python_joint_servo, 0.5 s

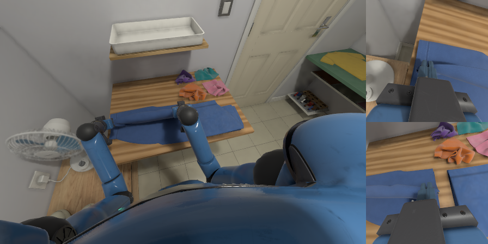R joints -21 5 135 -16 -92 13, 534 -110 919, 76 0 -65, 0 -100 0, 4. L joints 13 7 121 9 -83 -10, 585 293 855, 71 0 -70, 0 -100 0, 4. Torso joints 537. Base. Camera 98 -18 1450, 53 -14 -84, -26 -97 0
right.servo_j([-0.358, 0.093, 2.352, -0.274, -1.608, 0.225])
right.gripper.move(0.004)
left.servo_j([0.221, 0.124, 2.111, 0.158, -1.454, -0.169])
left.gripper.move(0.004)
torso.move(0.537)
base.move(0.000, 0.000, 0.000)

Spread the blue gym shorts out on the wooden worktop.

right.servo_j([-0.398, -0.018, 2.410, -0.291, -1.617, 0.263])
right.gripper.move(0.005)
left.servo_j([0.229, 0.093, 2.125, 0.159, -1.478, -0.179])
left.gripper.move(0.002)
